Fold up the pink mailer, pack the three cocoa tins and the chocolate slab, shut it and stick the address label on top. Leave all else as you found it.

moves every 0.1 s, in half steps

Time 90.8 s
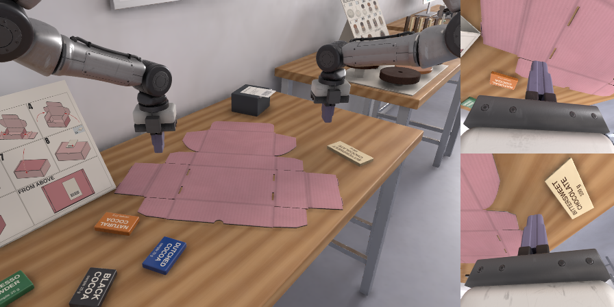C529 R568608492500600500600500501000e621535439 L453608452500600500600500501000e407521399

B494518457
B494515461
B494512466
B495510471
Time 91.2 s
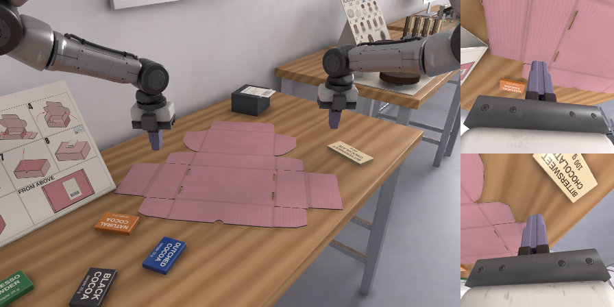C529 R570608482500600500600500490000e616535422 L451608456500600500600500490000e399521408

B496508476
B497506482
B498504487
B498502492
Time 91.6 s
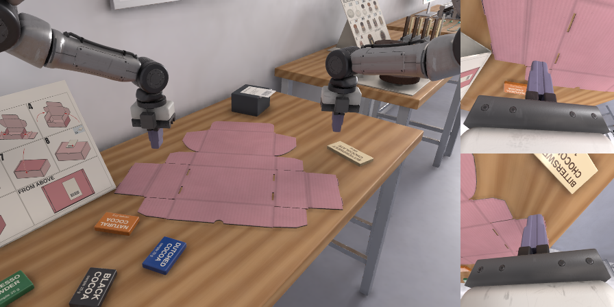C529 R570608478500600500599500485000e614535415 L451608458500600500599500485000e396521413

hold
hold
hold
hold
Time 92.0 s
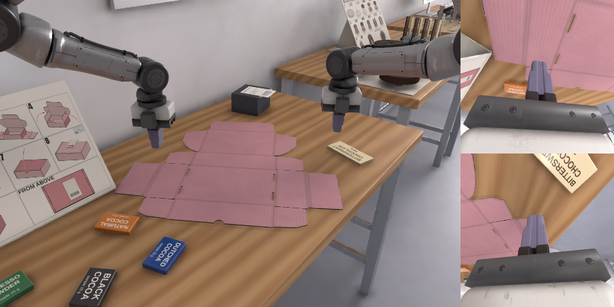C529 R571608478500600500599500485000e614535414 L451608458500600500599500485000e396521414

hold
R467530487 L485520469
R432558476500498500500 L469538439500498500500
R414570469 L456546420
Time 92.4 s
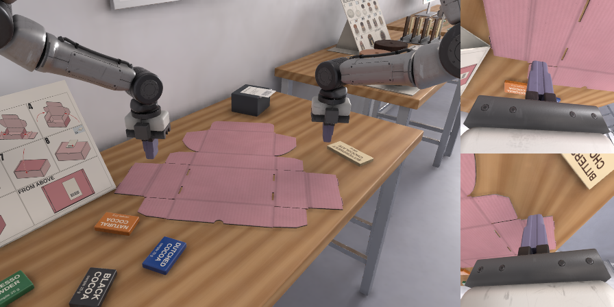C529 R561616474500600500599500486000e608537414 L447613450500600500599500486000e395519410

R424564472500498500500 L460546424
R455538484 L466546427500498500500
R484512495500498502500 L468542431
L480526456
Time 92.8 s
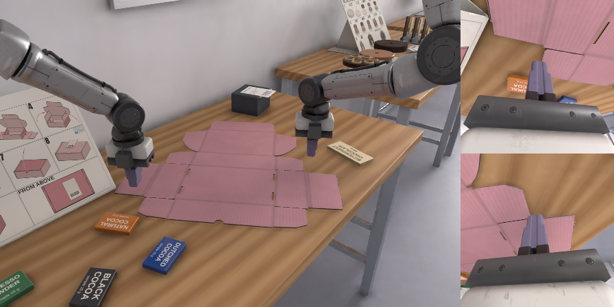C529 R553623471500600500599500487000e599540414 L439623434500600500599500487000e394517402

L493510485
hold
hold
hold
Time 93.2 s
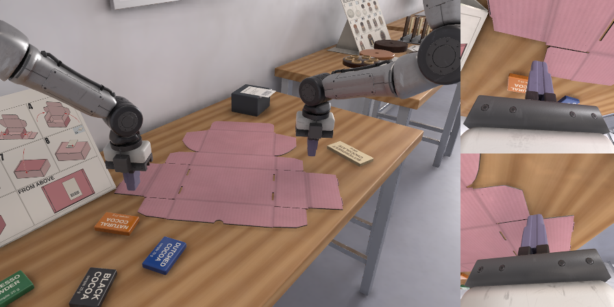C529 R553623472500600500599500487000e599540415 L439623434500600500599500487000e394517401

R496500502e507502509
R490498505502500502500e524504524
R487498509e542506546
R491498507502500502500e557506563
